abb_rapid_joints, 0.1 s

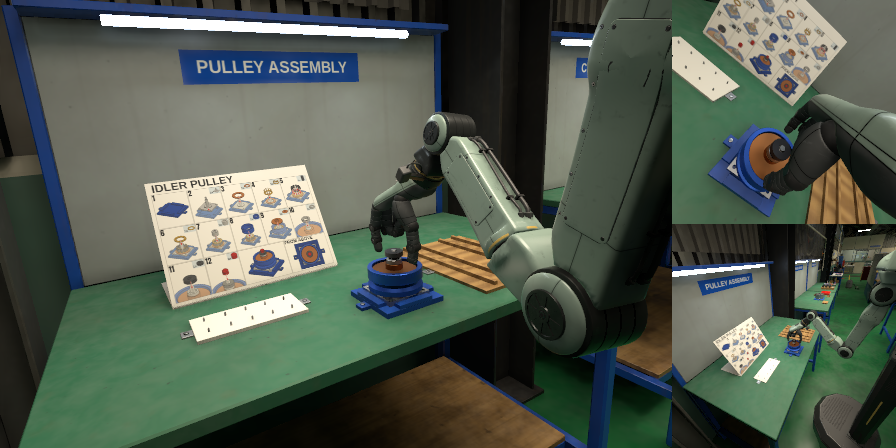R joints -9 7 124 12 -95 -14, 546 135 100, 1 1 -100, 89 46 1, 56, tips 20 5 149, 20 108 150, 8 52 89, -13 49 80. Torso joints 673. Base. Camera -225 326 352, 97 -9 -23, -11 -99 -7
MoveAbsJ [-9.0,7.0,124.3,11.7,-95.0,-13.6], vmax, fine, tool0;
g_MoveTo 55.5;
Set_thumb [19.8,5.4,148.7];
Set_index [19.6,107.9,150.3];
Set_middle [8.0,52.2,89.2];
Set_ring [-13.2,48.6,79.8];
Set_torso [673.4];
Set_base [0.0,0.0,0.0];

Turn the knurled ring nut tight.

MoveAbsJ [-6.5,8.1,122.8,18.2,-96.4,-21.8], vmax, fine, tool0;
g_MoveTo 41.6;
Set_thumb [19.8,16.0,148.7];
Set_index [19.6,97.3,150.3];
Set_middle [8.1,52.7,88.8];
Set_ring [-13.2,48.6,79.9];
Set_base [-0.2,0.0,0.0];
